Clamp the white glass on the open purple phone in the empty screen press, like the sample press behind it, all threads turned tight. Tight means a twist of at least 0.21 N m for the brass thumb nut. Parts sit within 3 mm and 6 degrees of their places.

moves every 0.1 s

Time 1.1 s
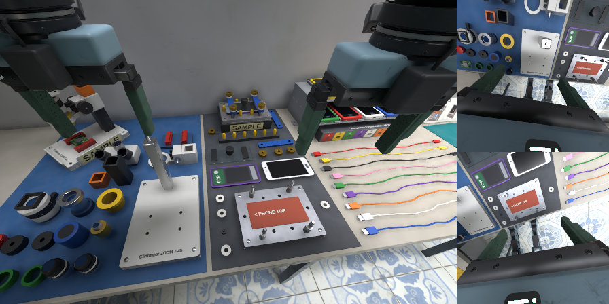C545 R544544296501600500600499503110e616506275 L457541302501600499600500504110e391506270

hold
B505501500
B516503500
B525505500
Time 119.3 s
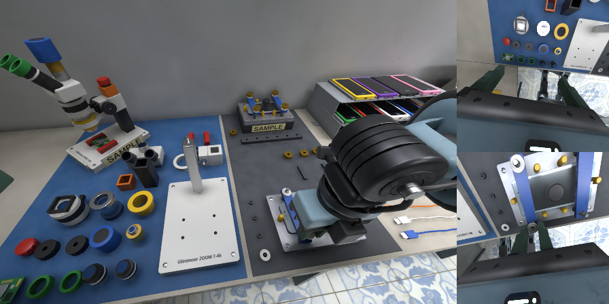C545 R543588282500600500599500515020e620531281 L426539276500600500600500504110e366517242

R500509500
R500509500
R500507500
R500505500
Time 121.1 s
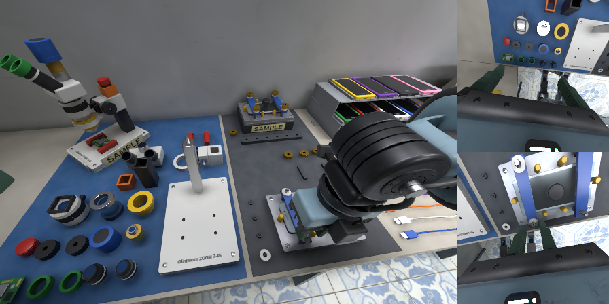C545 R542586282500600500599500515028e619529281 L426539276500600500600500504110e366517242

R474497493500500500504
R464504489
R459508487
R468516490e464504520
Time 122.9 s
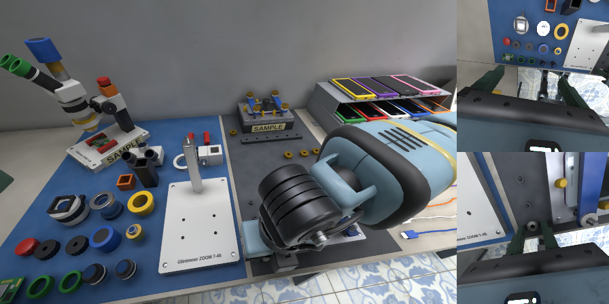C545 R523601276500600500599500515032e597536295 L426539276500600500600500504110e366517242

R500504500
R500501500
hold
R500500500500500500482
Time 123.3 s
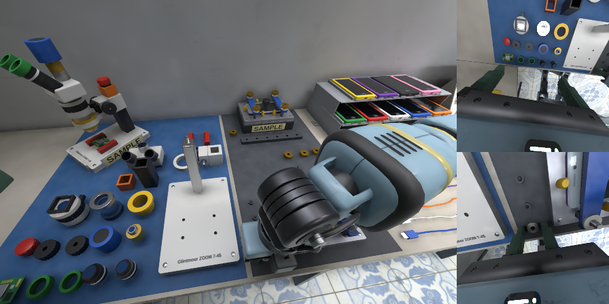C545 R523602276500600500599500515031e597536295 L426539276500600500600500504110e366517242

hold
hold
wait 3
R500495500500500500490
R501489500
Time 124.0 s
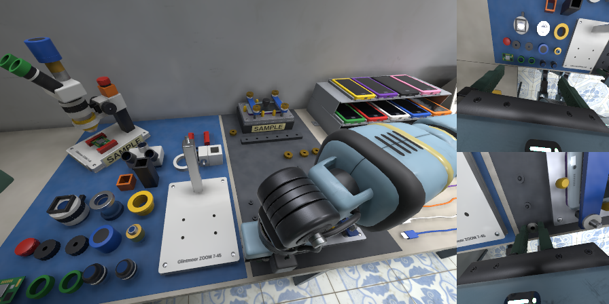C545 R523602276500600500599500515020e597536295 L426539276500600500600500504110e366517242

R507479502
R516471504
R528469505e533481481 Le500499500
R538472507e543484473
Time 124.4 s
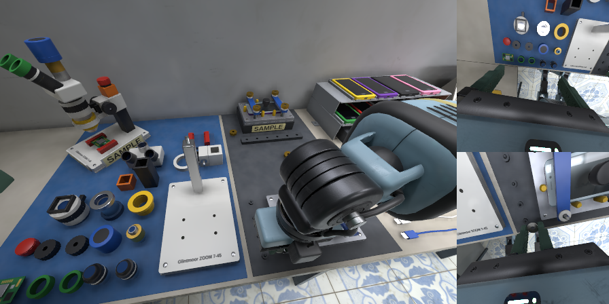C545 R530590277500600500599500515020e606530290 L426539276500600500600500504110e366517242

R543481509e547494468
R546490510e547503464
R548496510e543508461
R547499510e540509459
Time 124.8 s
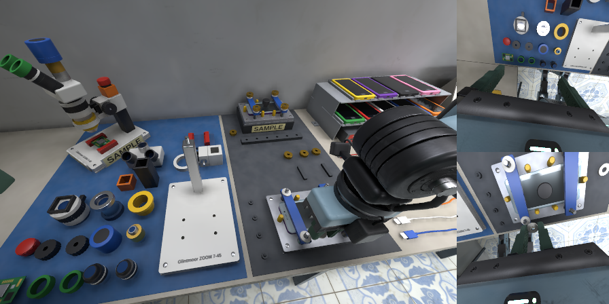C545 R549585282499600500599501515020e627530274 L426539276500600500600500504110e366517242

R544501509e534510460
R539500508e526508464
R529500506e518505473
R517501504
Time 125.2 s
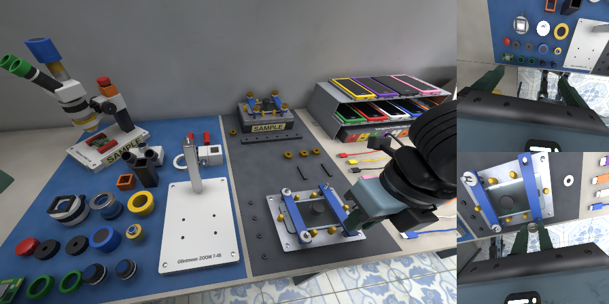C545 R566585285499600499599501515020e639533258 L426539276500600500600500504110e366517242

R508503503
R502506501
R500506500
R499505500
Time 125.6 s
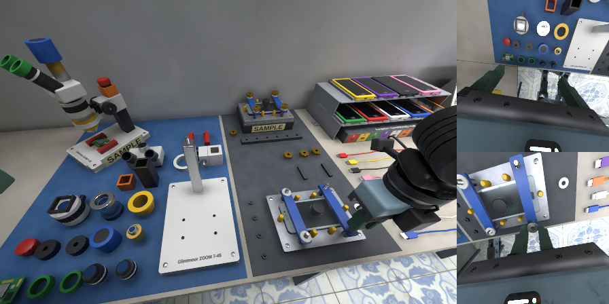C545 R568587285500600500599500515020e640534257 L426539276500600500600500504110e366517242

R500503500
R500501500
hold
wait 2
R500501500
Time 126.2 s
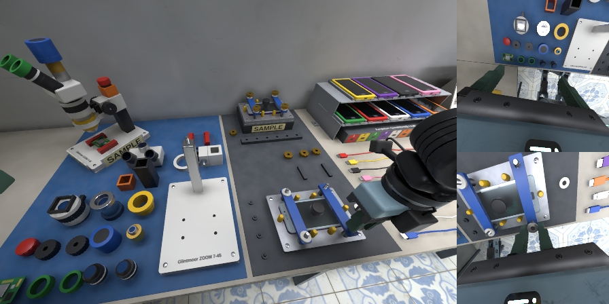C545 R568588285500600500599500515020e640535257 L426539276500600500600500504110e366517242

R500502501
R500505500
R499507500
R500509500
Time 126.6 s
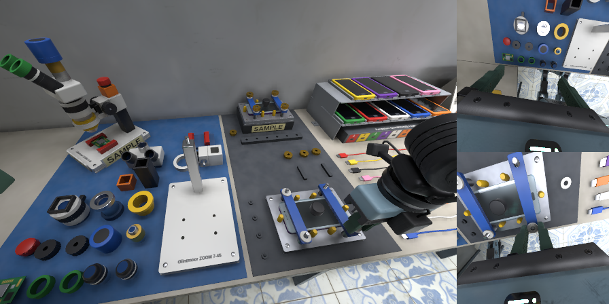C545 R568590286500600500599500515020e640535257 L426539276500600500600500504110e366517242

R500509500
R500507500
R500505500
R500503500
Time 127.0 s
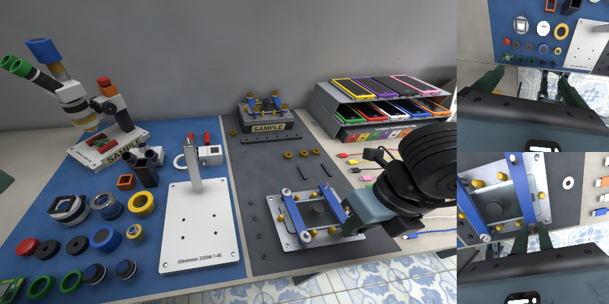C545 R568593286500600500599500515020e640537257 L426539276500600500600500504110e366517242

hold
hold
R500501500500500500510
R500501500500500500507
hold
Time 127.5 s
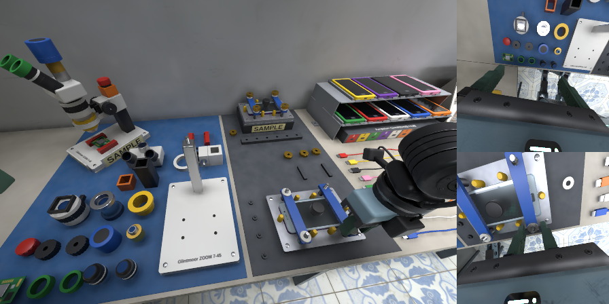C545 R568593286500600500599500515030e640537257 L426539276500600500600500504110e366517242

hold
R500500500
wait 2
R500494500
R502488501
R508483508
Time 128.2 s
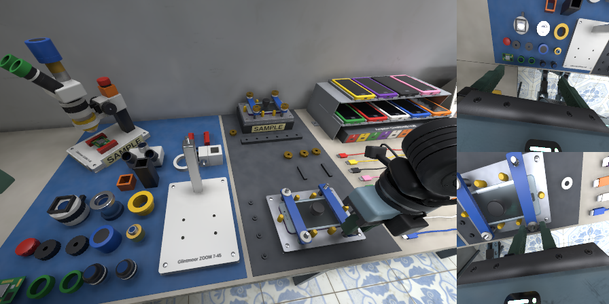C545 R568590286500600500599500515027e640536256 L426539276500600500600500504110e366517242

R516482515500500500504
R526488524
R533497530
R532507530e504503492
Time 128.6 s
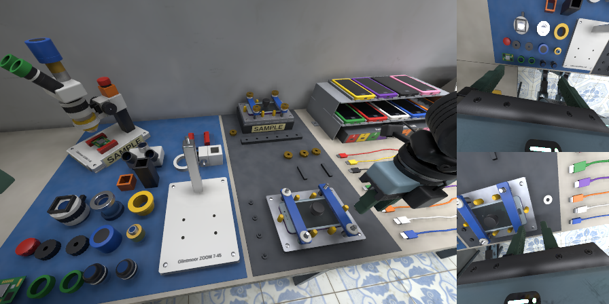C545 R579585296499600500599501515031e642536252 L426539276500600500600500504110e366517242

R527514525e504502495
R518520516
R509524508501500499503
R503520503
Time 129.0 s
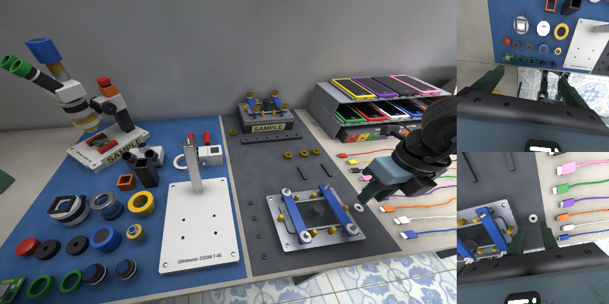C545 R587592303500600500599500515031e643538250 L426539276500600500600500504110e366517242

R500513501
hold
R500501500
hold
hold
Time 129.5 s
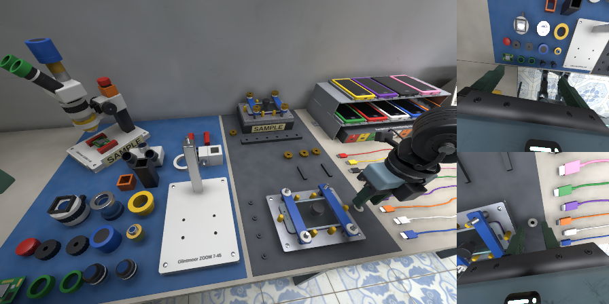C545 R587597304500600500599500515034e643539250 L426539276500600500600500504110e366517242

hold
R500503499
R500507499
R500513500
R500517500
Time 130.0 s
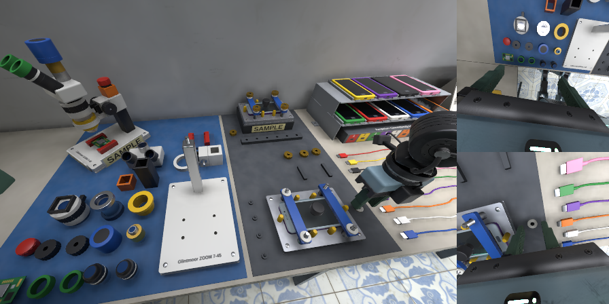C545 R587599303500600500599500515034e643540250 L426539276500600500600500504110e366517242

R500514500
R500509500
hold
R500502500
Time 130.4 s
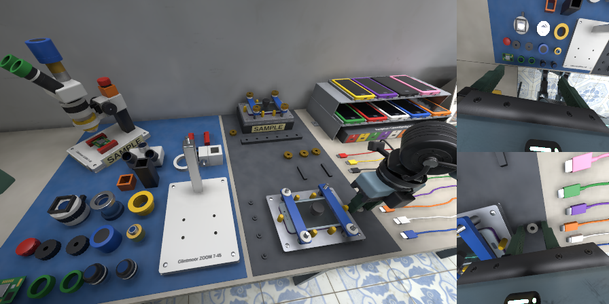C545 R587604303500600500599500515034e643541251 L426539276500600500600500504110e366517242

R500502500500501501480
hold
hold
hold
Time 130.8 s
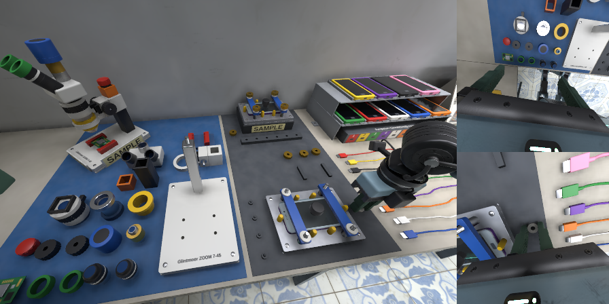C545 R588604304500600500599500514021e643541250 L426539276500600500600500504110e366517242

hold
hold
R498496500499499500490
R498487500
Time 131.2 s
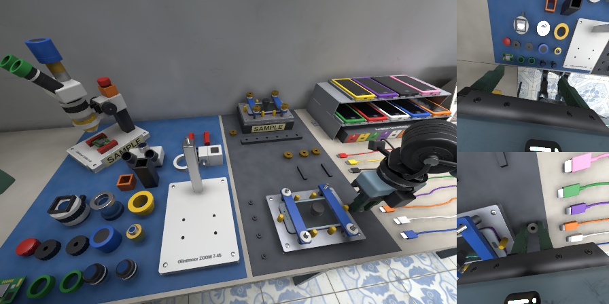C545 R587603303500600500599500515020e643541251 L426539276500600500600500504110e366517242

R498474500500500500500
R495464501
R484464506e493486515
R471470511e486484528
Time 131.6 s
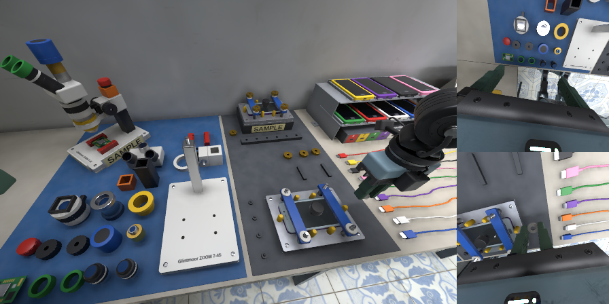C545 R582589306500600500599500515020e641538254 L426539276500600500600500504110e366518242

R460481514e479488536
R456492515e474492538
R465498513e479495529
R478500508e487497517
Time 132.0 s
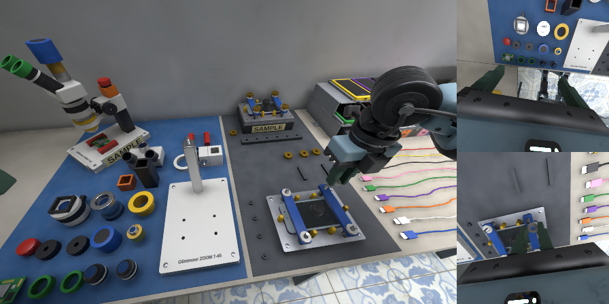C545 R566585311501600500599499515020e632533269 L426539276500600500600500504110e366517242

R490503503500500501500e493500508
R497506501e499502502
R500507500
R501505500
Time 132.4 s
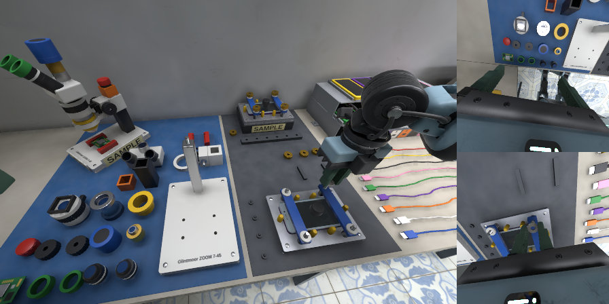C545 R564587311500600500599500515020e630533271 L426539276500600500600500504110e366517242

hold
R500501500
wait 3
R500501500
R500503501
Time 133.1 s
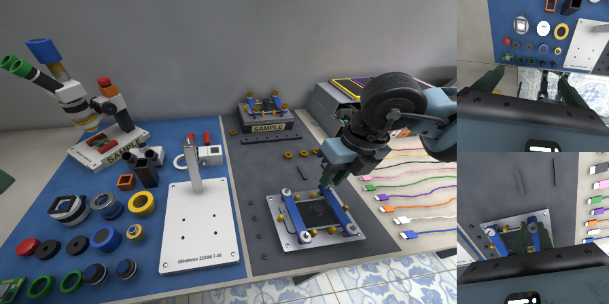C545 R564588311500600500599500515020e630534271 L426539276500600500600500504110e366517242

R500506501
R500508500
R500509500
R501509500
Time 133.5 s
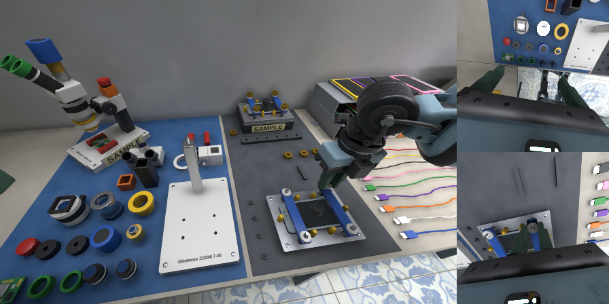C545 R564591312500600499599500515020e630535271 L426539276500600500600500504110e366517242

R500507500501500500500
R500505500
R500503500
hold
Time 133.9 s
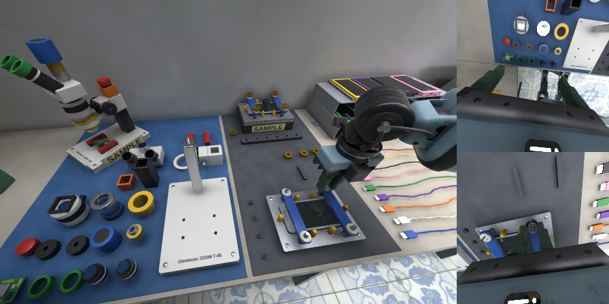C545 R564593312500600501599500515020e630536271 L426539276500600500600500504110e366517242

hold
R500502500499500500510
R500502500499500500508
hold
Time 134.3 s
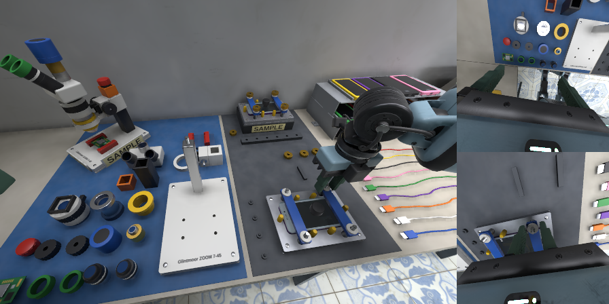C545 R564593312500600500599500515028e630536271 L426539276500600500600500504110e366517242

hold
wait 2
R500494500
R501489502500502500500
R503487509500507500500
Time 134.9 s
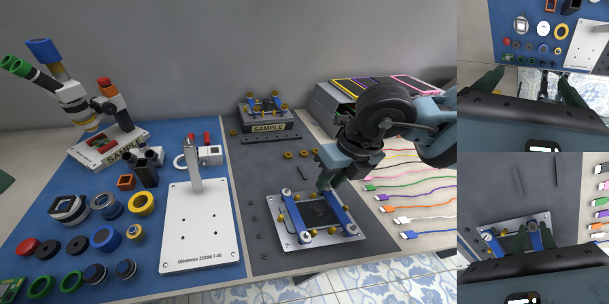C545 R565591312500600500599500513028e630535271 L426539276500600500600500504110e366517242

R506488518500513500504
R509492531500522500500
R512497541500529500503e489495512
R514500546500533500500e486496514
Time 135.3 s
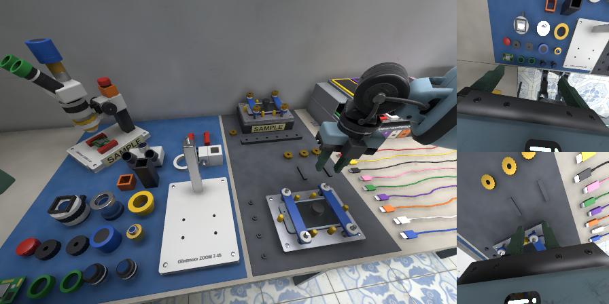C545 R568587325500600500598500482035e627534274 L426539276500600500600500504110e366517242

R514500548500535500503e484497516
R515502548500535500500
R514504546501533500500
R511510538501527500500
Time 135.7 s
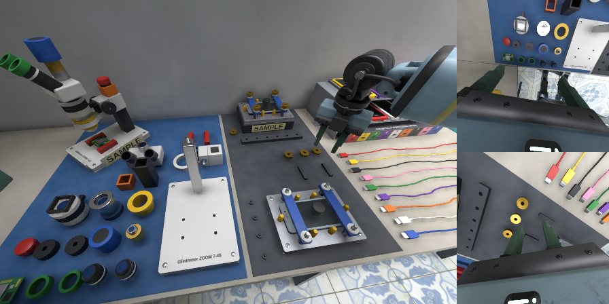C545 R575588345500600500576500435038e618533282 L426538275500600500600500504110e366517242

R508516527501520500500
R505515515501511500500
R502511505500504500500
R501506501
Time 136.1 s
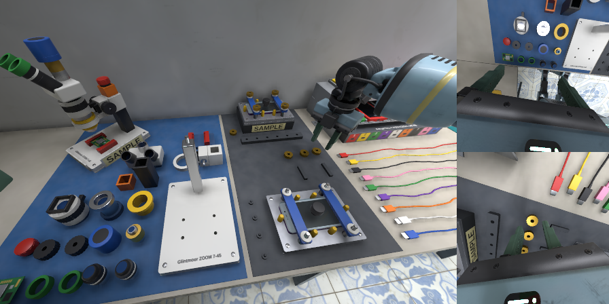C545 R577593353500600500562500422038e614536285 L426538275500600500600500504110e366517242

R500502500
hold
hold
hold
R499504501
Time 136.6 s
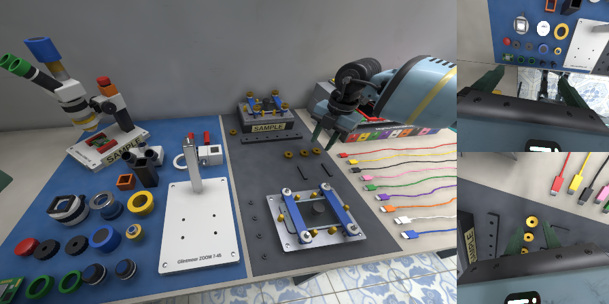C545 R577594353500600500562500422038e614536285 L426538275500600500600500504110e366517242

R499509501
R500515500500500499500
R500520500
R500517500
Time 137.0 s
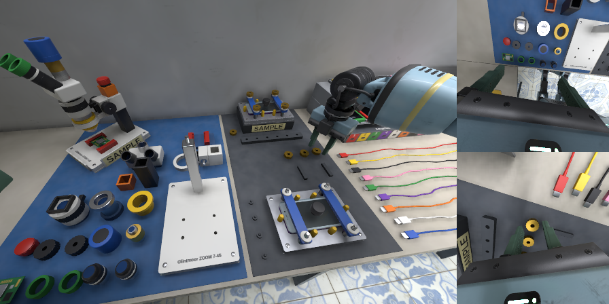C545 R577599353500600500562500422038e614539286 L426538275500600500600500504110e366517242

R500511500
R500505500
R500502500
hold
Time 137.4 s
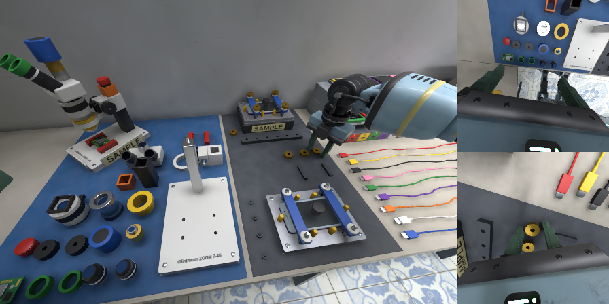C545 R577603353500600500562500422038e614540286 L426538275500600500600500504110e366517242

R500500500500500500476
hold
hold
hold
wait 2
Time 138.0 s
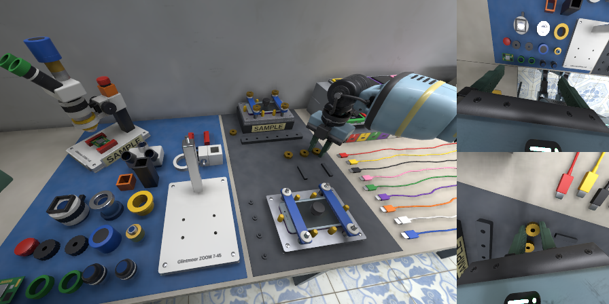C545 R577603353500600500562500422026e614540286 L426538275500600500600500504110e366517242

R500495500
R499488499
R498478492
R498471483
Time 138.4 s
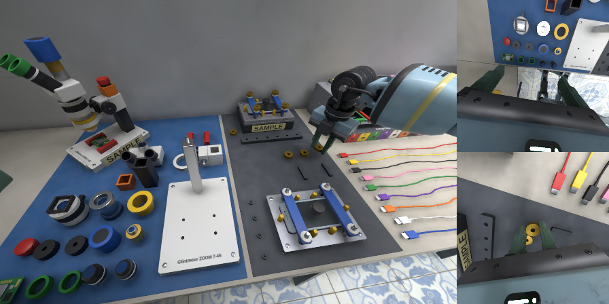C545 R576596351501600500562500422026e615538285 L426538275500600500600500504110e366517242

R497467472
R495468462500499500500e522483480
R495477455e525488477
R494487452e523494476
